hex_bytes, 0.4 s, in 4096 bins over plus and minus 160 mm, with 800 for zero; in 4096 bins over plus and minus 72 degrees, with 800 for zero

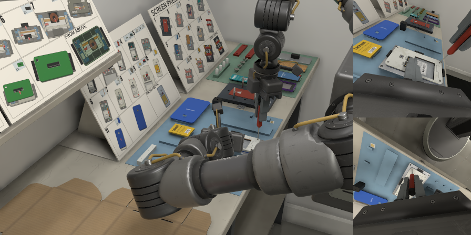R 257 722 1329, 0 100 0, 33 0 -94, 14. L 165 789 1316, 21 42 88, 97 0 -23, 0. Base. Camera 823, 2 49 87, 100 -4 0

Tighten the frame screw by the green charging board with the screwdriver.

7FF8007D58057FE956FF5800800800800800800FFD800800800
